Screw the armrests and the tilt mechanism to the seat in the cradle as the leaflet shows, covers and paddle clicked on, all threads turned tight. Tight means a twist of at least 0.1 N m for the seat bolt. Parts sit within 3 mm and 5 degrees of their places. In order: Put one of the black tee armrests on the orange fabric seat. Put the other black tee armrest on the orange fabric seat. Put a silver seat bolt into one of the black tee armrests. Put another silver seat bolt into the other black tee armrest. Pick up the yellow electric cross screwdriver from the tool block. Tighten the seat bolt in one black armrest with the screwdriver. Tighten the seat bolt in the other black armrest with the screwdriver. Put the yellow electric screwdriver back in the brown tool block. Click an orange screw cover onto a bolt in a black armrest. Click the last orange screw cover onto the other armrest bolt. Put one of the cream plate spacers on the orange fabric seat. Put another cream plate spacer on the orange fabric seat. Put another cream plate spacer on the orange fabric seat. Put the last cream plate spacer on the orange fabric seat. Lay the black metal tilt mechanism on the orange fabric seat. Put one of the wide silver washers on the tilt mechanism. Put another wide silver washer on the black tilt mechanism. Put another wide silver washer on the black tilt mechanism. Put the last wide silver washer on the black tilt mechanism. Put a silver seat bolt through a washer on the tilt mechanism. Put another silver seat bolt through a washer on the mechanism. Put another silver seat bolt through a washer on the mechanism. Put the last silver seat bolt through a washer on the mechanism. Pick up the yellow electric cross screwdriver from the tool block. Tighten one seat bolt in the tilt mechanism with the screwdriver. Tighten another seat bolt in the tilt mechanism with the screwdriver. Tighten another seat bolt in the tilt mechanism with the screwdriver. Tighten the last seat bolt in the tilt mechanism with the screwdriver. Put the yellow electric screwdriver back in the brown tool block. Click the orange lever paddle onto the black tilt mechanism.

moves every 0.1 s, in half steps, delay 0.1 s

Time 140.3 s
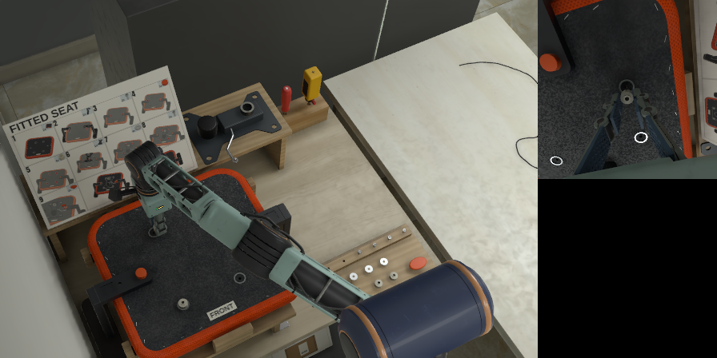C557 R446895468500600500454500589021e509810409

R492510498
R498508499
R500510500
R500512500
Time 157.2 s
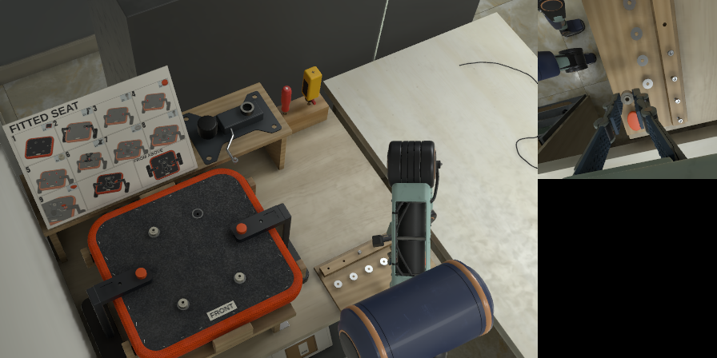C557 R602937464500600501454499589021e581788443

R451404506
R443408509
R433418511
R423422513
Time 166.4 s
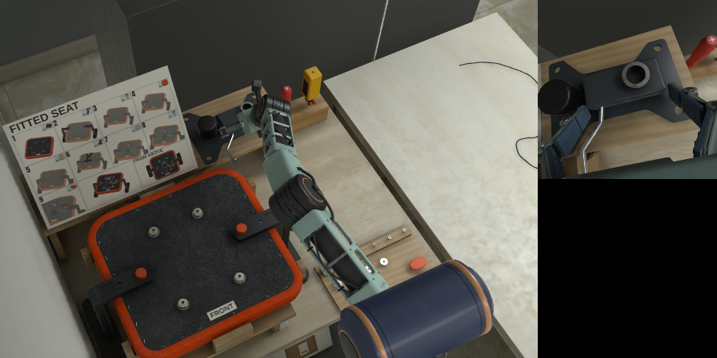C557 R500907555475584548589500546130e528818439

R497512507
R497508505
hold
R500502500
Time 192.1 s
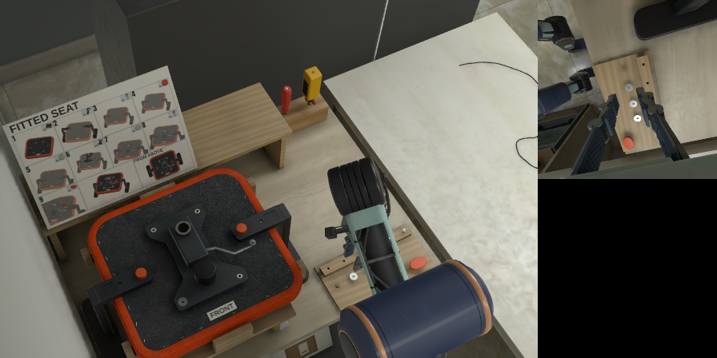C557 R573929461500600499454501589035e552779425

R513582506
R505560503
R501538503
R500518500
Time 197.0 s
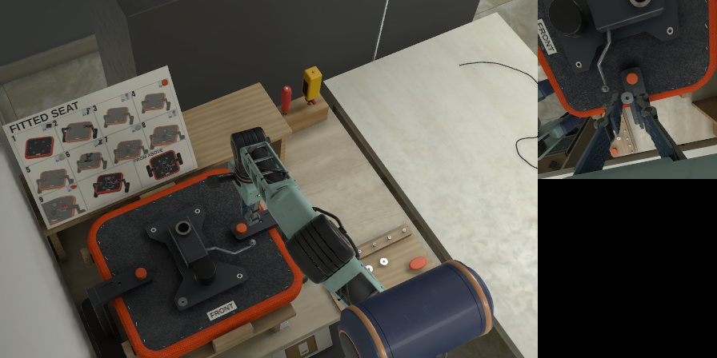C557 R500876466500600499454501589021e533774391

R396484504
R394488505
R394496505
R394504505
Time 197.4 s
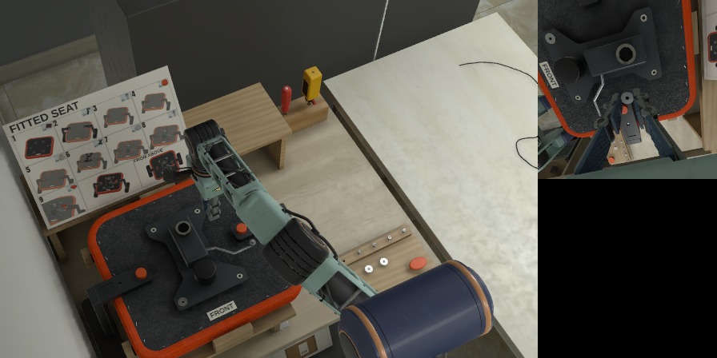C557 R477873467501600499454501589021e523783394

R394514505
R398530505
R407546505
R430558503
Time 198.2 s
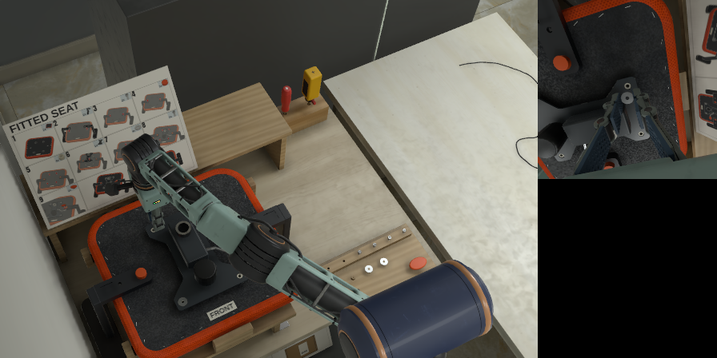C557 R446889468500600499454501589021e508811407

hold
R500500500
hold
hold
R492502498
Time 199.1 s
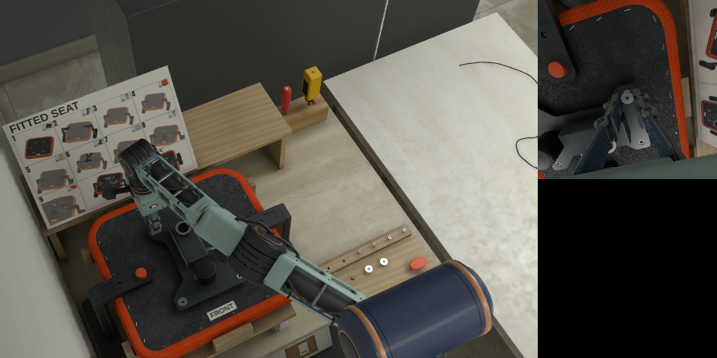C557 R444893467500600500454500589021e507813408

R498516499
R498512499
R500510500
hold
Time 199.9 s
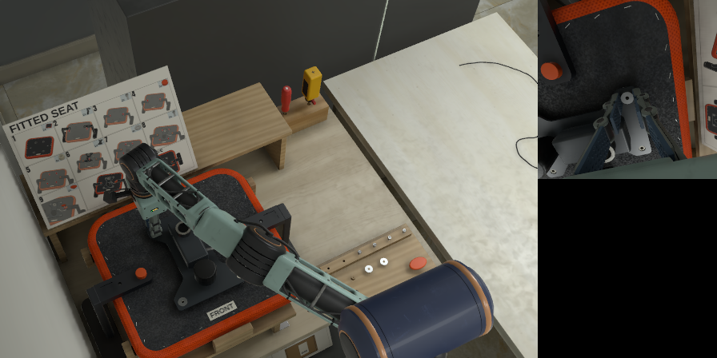C557 R444896467499600500453500588025e507814407

hold
hold
hold
R502476501e496498498
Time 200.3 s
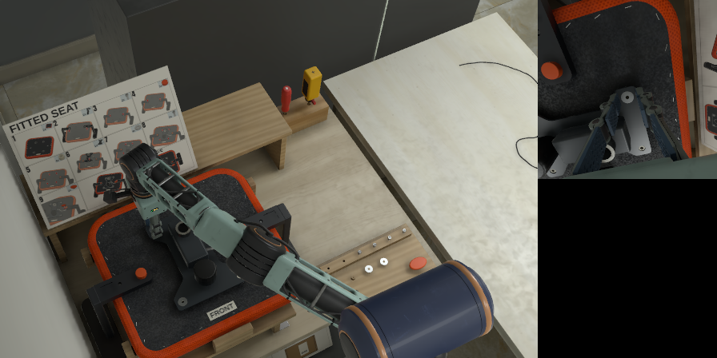C557 R444896467500600500453500588031e507814407

R506448501e504482495
R522422499500500500503
R544412501
R566420500
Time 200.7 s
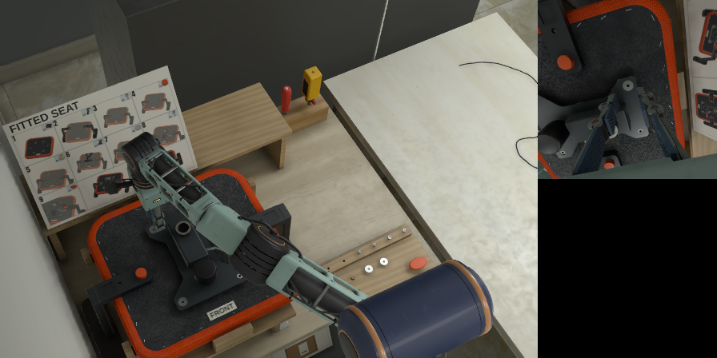C557 R448883468500600500453500588035e508809406

R586440501
R599462500
R606478501
R610492501499502497500
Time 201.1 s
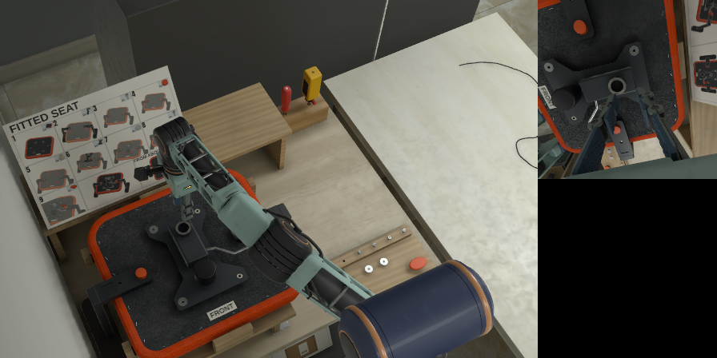C557 R467872468499600500453500588035e517792399

R610504501e541450475
R610514501e538458480
R608520500e540464486
R606524501e539468492
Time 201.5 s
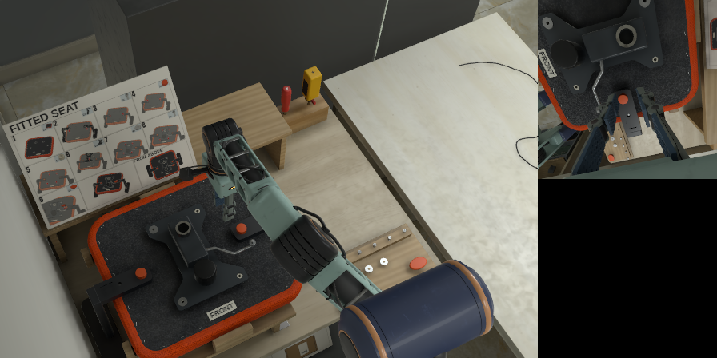C557 R491873468499600500454500589035e527779393

R607528502e537472497
R604532500
R604538500
R602542499
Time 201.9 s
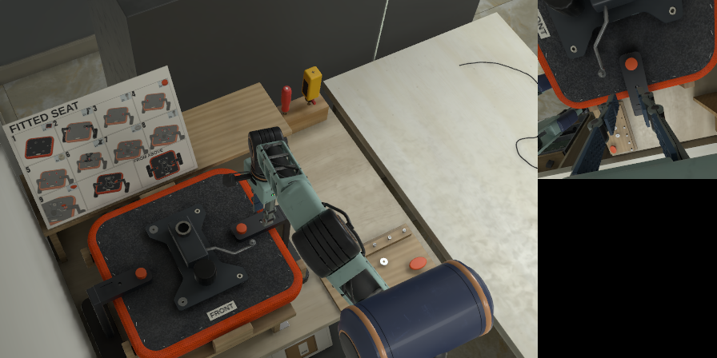C557 R514880468499600499453500589035e536773393

R601544501
R598546499
R595550500
R595554500
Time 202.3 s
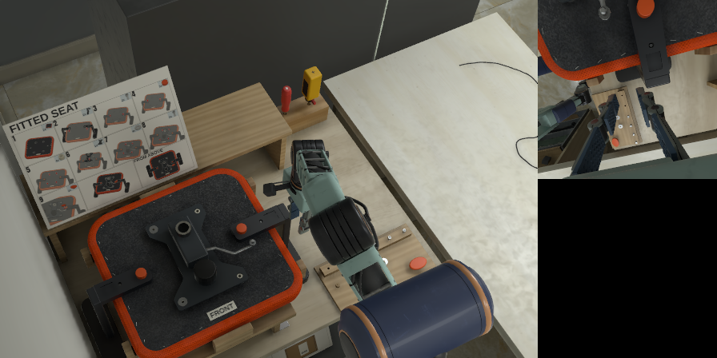C557 R536890468499600499453500588035e542770397

R595556500
R593560500
R590562501e510518553
R589568500e513524561
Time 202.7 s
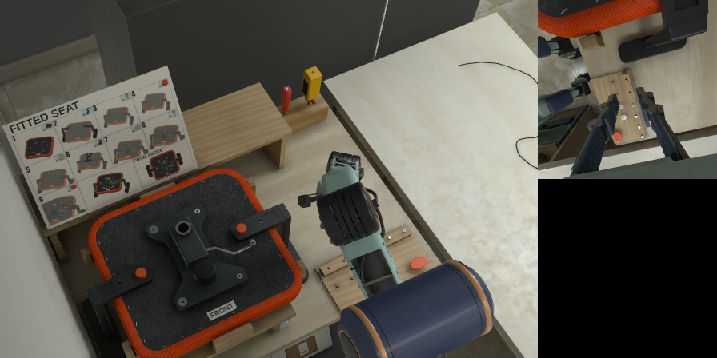C557 R557903468500600499453501588035e546771406

R584572500e520526569
R580576500e529530575
R573578499e536536579
R567586498e543544582
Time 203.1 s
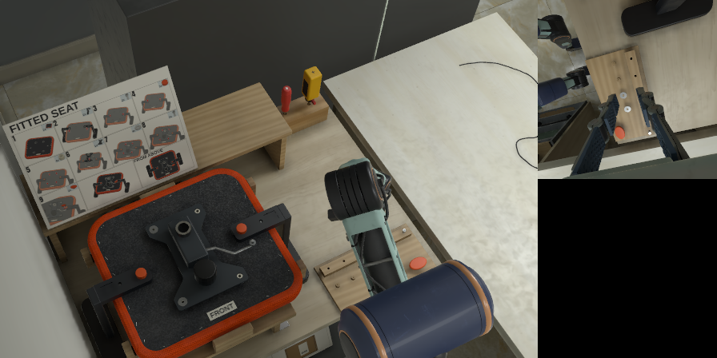C557 R575920469500600499453501588035e550778422

R558590499e550550581
R540586499502500501500e551550570
R525580498
R512560499
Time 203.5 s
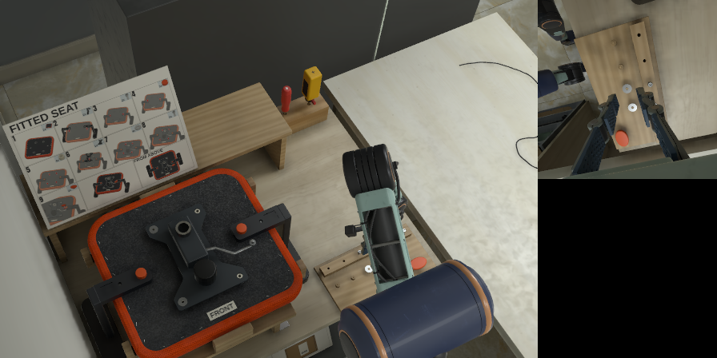C557 R586939468500600499453501589035e560789440

R503540499
R500518500
hold
hold
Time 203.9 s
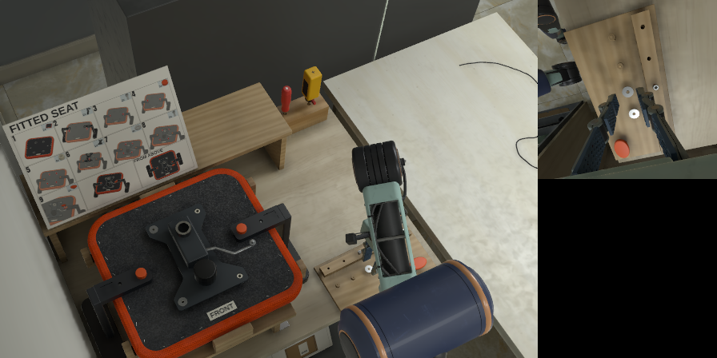C557 R587947468500600500453500588035e566795447

hold
hold
R499514502
R499528502
R500530500
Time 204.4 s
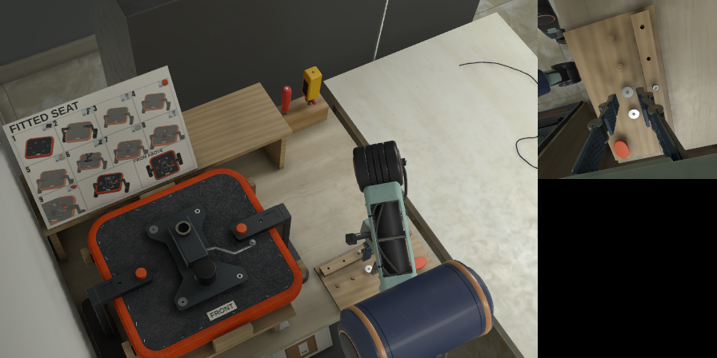C557 R587948468500600500453500588035e567795447

R500524500
R500516500
R500508500
hold
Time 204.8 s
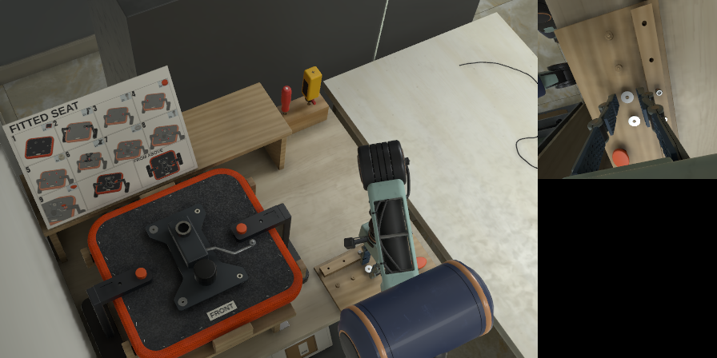C557 R587953469500600500453500588035e569799451

hold
R500500500500500500477
hold
hold
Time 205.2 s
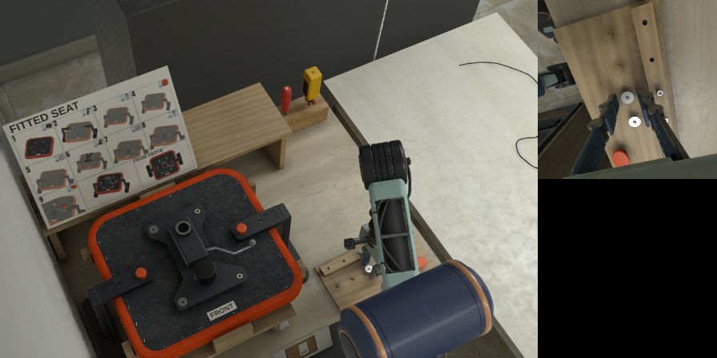C557 R587953468500600500453500588032e570800451

hold
hold
hold
hold
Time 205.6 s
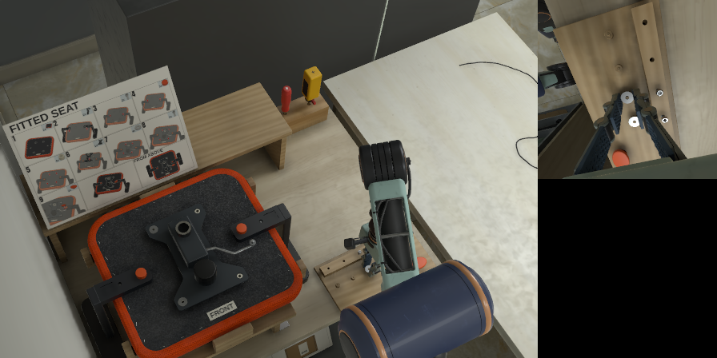C557 R587953468500600500453500588021e570800451

hold
R500484500
R497462501
R490436498
R481418493
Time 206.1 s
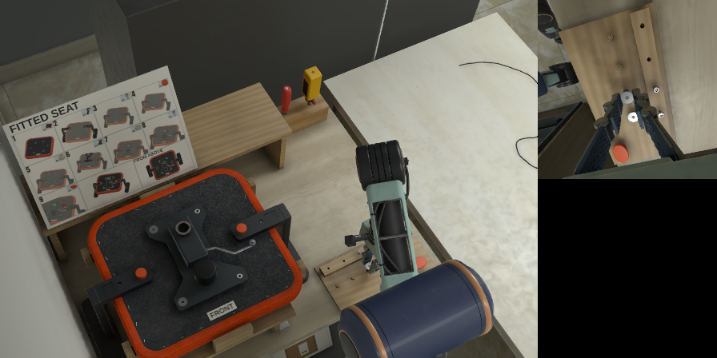C557 R586947469500600500453500588021e568796448

R469410490
R458408485
R447410482
R440414478
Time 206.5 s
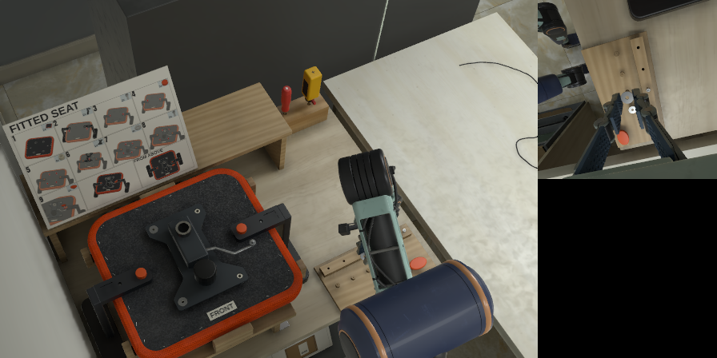C557 R579928466500600500453499588021e557783433

R433422477
R430426476
R423430475
R420436473
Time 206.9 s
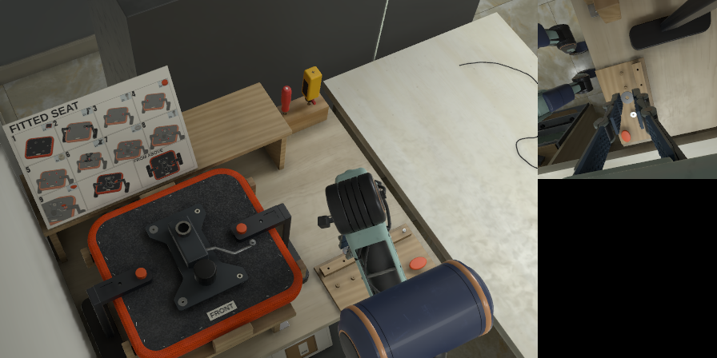C557 R564910461500600500453500588021e550772412

R418440472e489478420
R414442471e496480425
R411446469
R410448471
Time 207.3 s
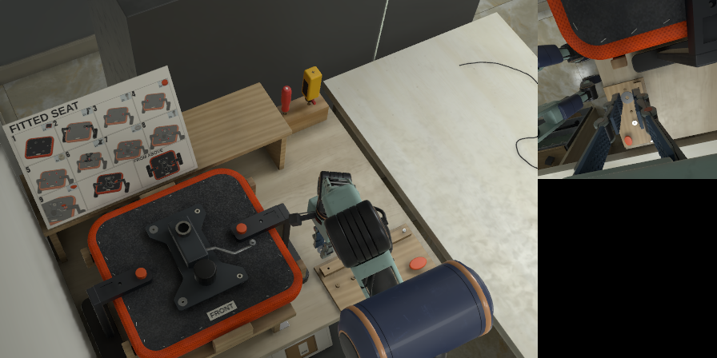C557 R546897454500600500453500588021e548766394

R408452470
R404456468
R405464467
R403470466
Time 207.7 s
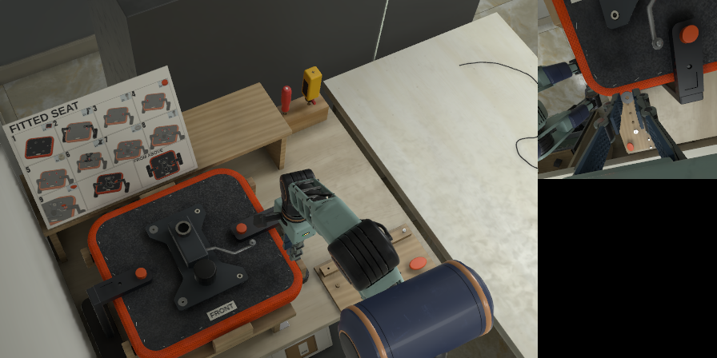C557 R526887447500600500453500588021e550764383

R403478466
R404490468
R422510474
R443526480e457522489
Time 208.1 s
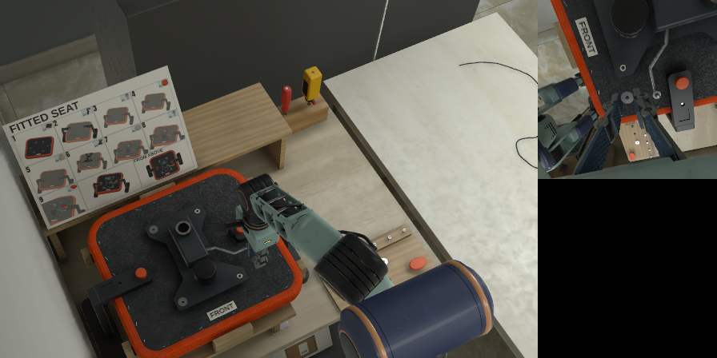C557 R506884440501600500453501588021e545766377

R468532489
R486532496
R500518500
R502506501
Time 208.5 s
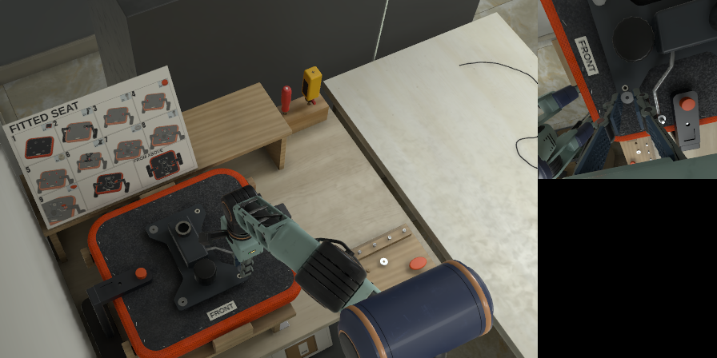C557 R500890437500600499453501589021e537770376

hold
hold
R494502495
R490506489
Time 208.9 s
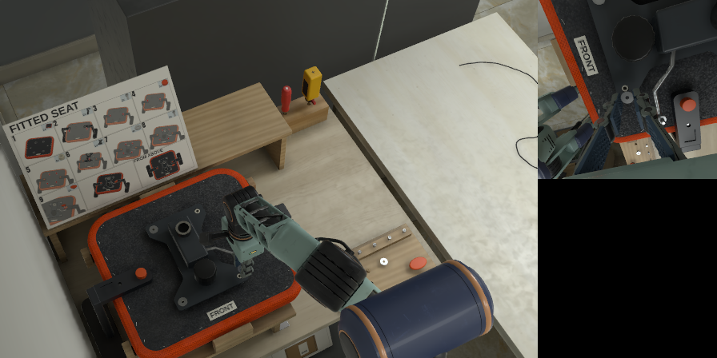C557 R500890437500600500453500589021e537770376

R491514491
R497518496
R500518500
R500516500
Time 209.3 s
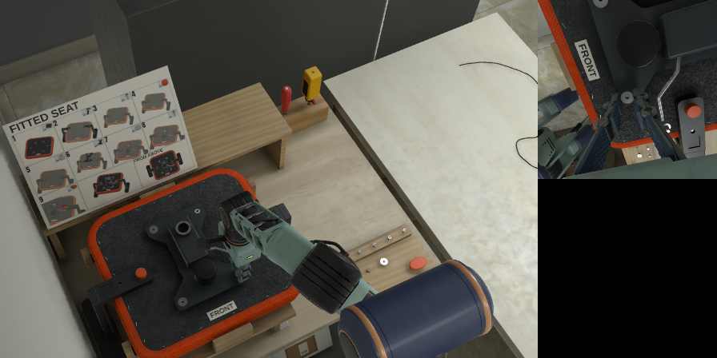C557 R499893436500600499453501588021e535771376

R500514500
R500512500
hold
hold
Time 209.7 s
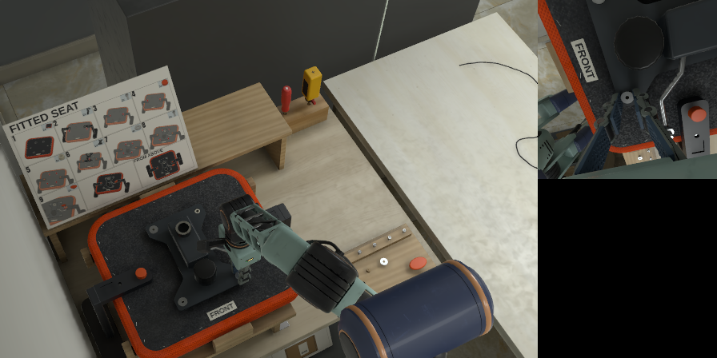C557 R499896436500600499453500589021e533772377

R500500500500500500511
hold
hold
hold
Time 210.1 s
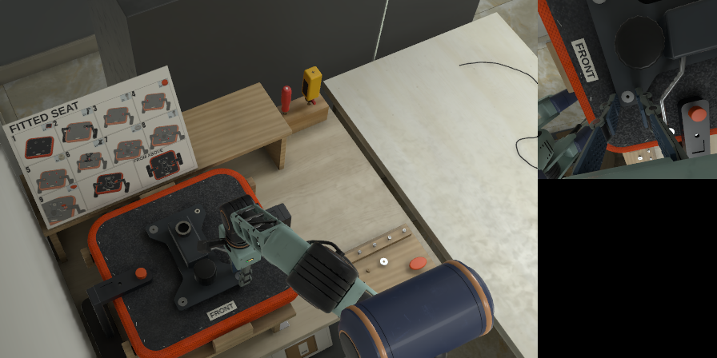C557 R499896436500600500453500589032e533772377

hold
hold
R505478504
R514454507
R542450515500500500503
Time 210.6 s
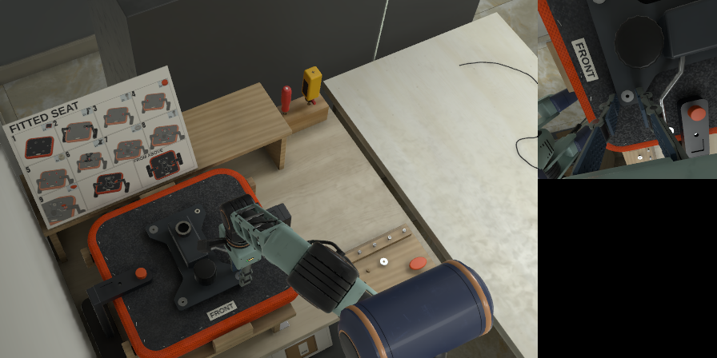C557 R499895436500600500453500589032e534772377

R570462526
R588482533
R598500537
R601514539
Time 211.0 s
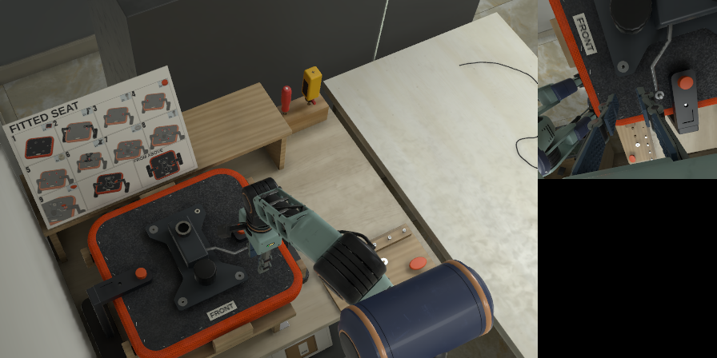C557 R512886441499600500453500588035e545765378

R599522538
R600528536e505502531
R598532535
R596536536
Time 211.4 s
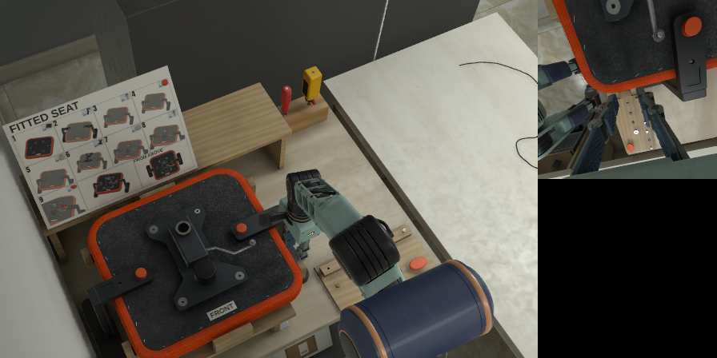C557 R534891450499600499453500588035e550764386

R596540536
R592544534
R592548534
R590550534
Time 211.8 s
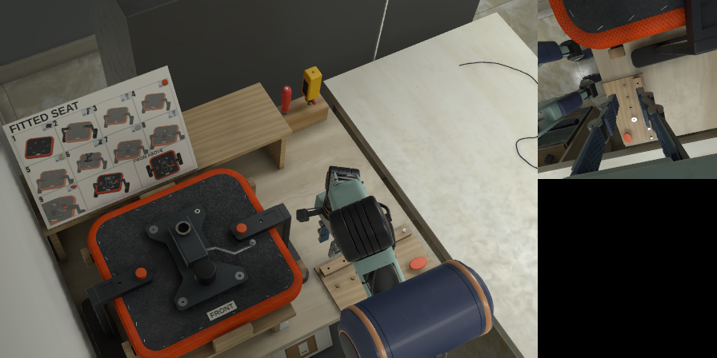C557 R555900458499600499453500588035e550767398

R588552533
R587558532
R583562530
R579566529e529544584
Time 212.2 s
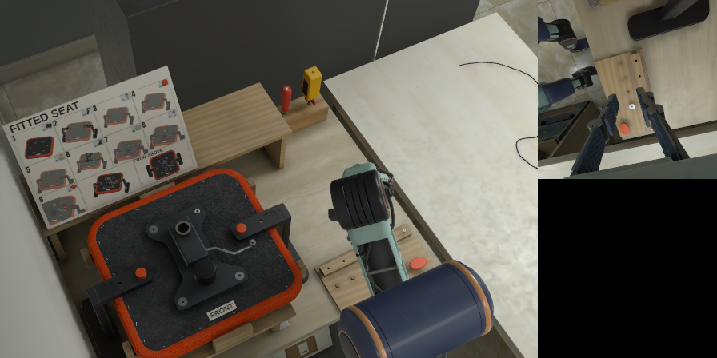C557 R575912465500600499453501588035e553773417

R576572527
R570580526
R560584522
R542582515
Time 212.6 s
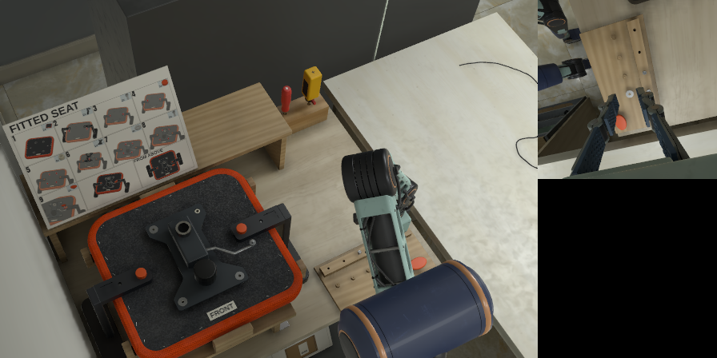C557 R591928472500600499453501589035e560784436

R524574509
R514558504
R504536502
R500518500
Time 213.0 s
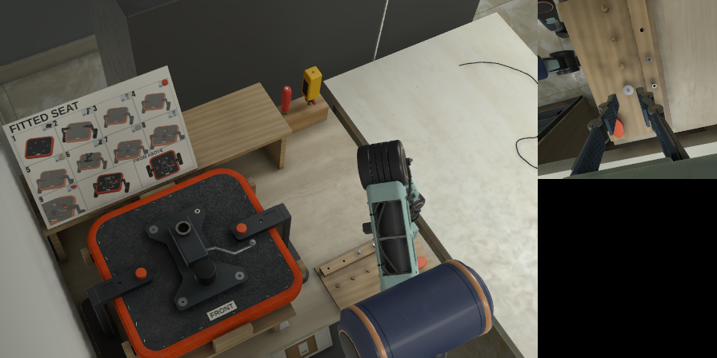C557 R598944474500600499454501589035e569796448

hold
hold
hold
R500514500
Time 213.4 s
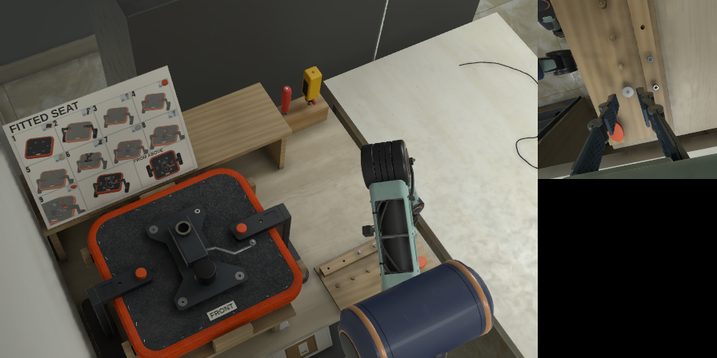C557 R598946474500600500453500589035e571797449

R499528502
R499530502
R500524500
R500516500
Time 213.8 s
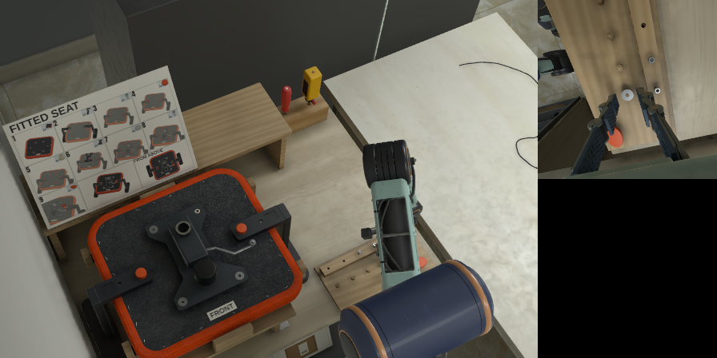C557 R598951474500600500453500588035e572801452

R498510499
hold
hold
hold
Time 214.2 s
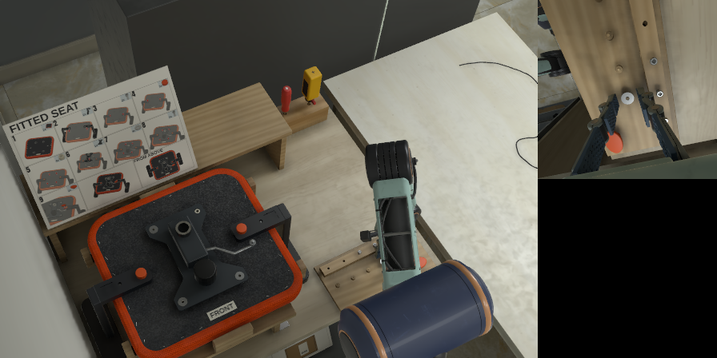C557 R597953474500600500453500588035e574802453

R502500501500500500477
hold
R500500500
hold
hold
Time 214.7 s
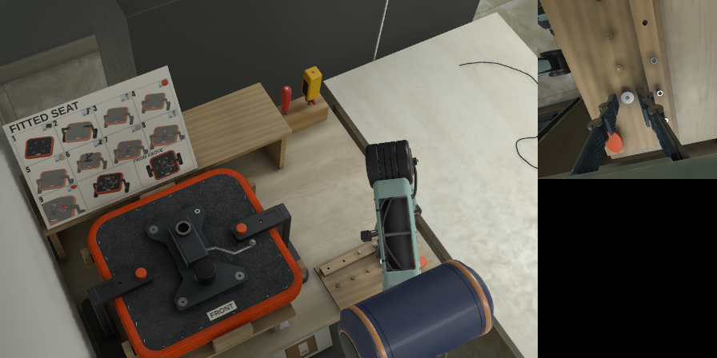C557 R598953474500600500453500588034e574802453

hold
hold
hold
hold
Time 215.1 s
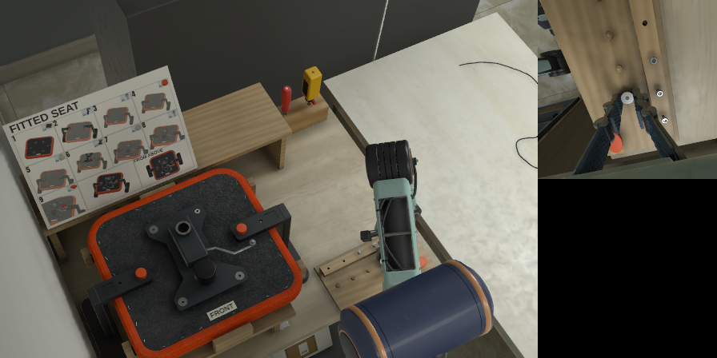C557 R598953474500600500453500588021e574802453

hold
R500482500
R497462501
R491436500
R484416501e447448453
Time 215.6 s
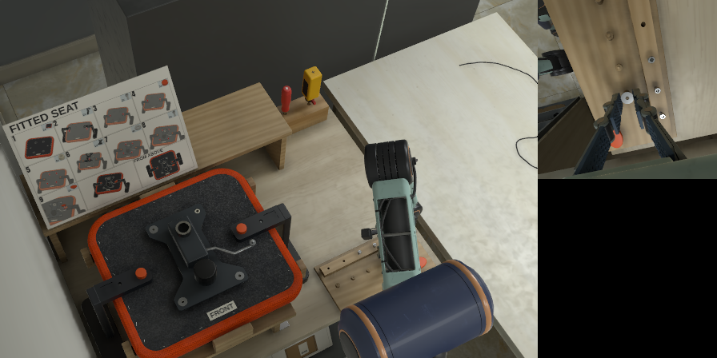C557 R597949474500600500453500588021e572799451

R471408502
R456406504
R445410503
R438414506
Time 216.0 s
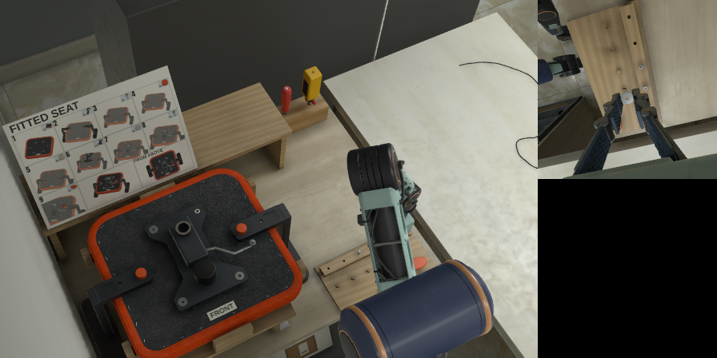C557 R591930475500600501453499589021e561786438

R429420504
R425428505
R420432506
R414436508
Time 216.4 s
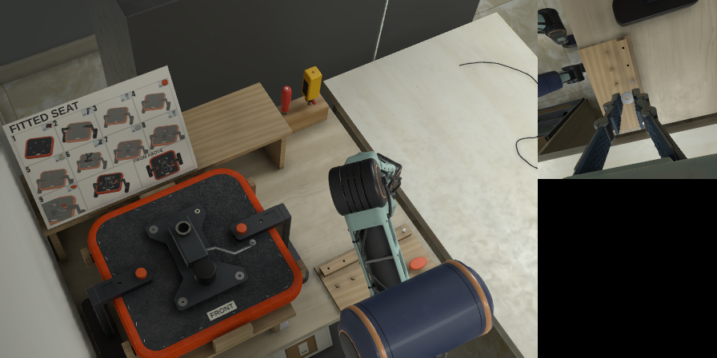C557 R577912475500600500453500589021e551777422

R411440507
R409446506
R406450507
R404452508e470502466
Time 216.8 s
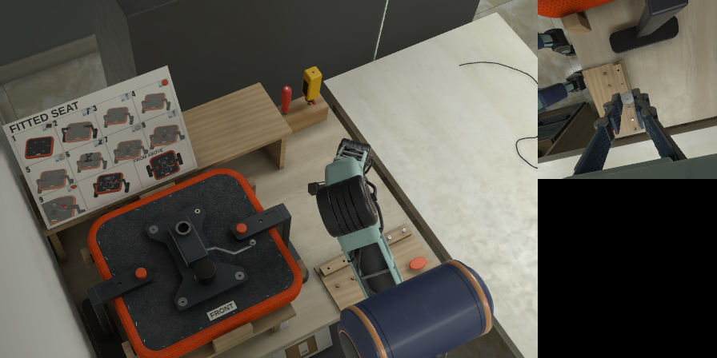C557 R558899477500600500454500589021e545773410

R401456509
R402460507
R400464506
R400468506
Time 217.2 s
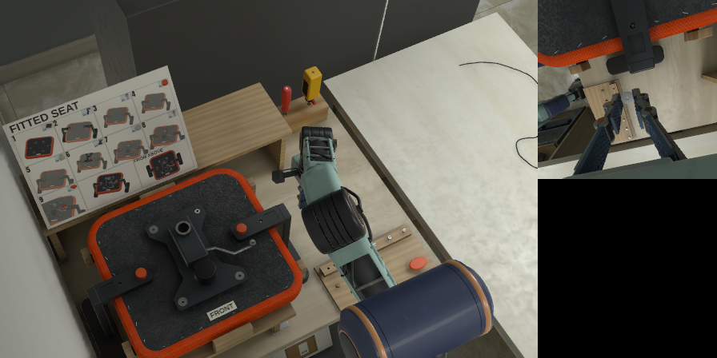C557 R536889478500600500454500589021e539774403

R397470507
R399474508
R397480507
R395482506
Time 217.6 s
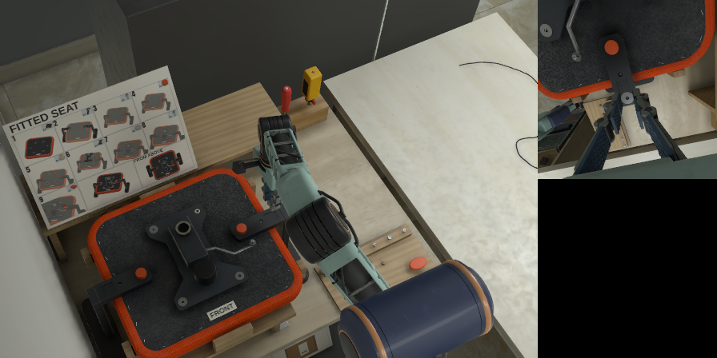C557 R514882479501600500454501589021e532778401

R395488506e459540507
R395494506e457546511
R397508507
R404520508
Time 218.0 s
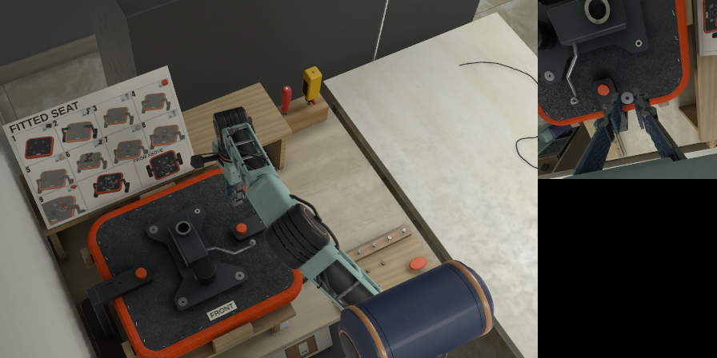C557 R491879480501600499454501589021e523787403

R422536505
R445548503
R472544502
R490534502
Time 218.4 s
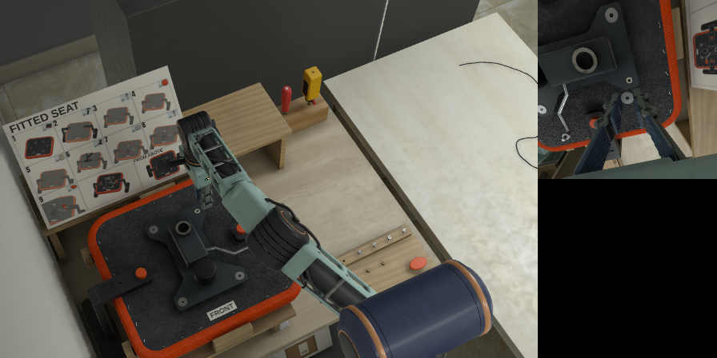C557 R474886481501600499454501589021e516798408

R497518501
R500506500
hold
hold
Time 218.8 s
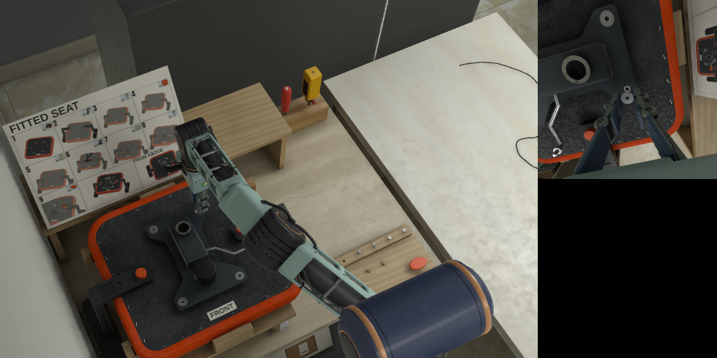C557 R472891482500600500454500589021e515800408

R494502499
R488508497
R492514498
R496516500
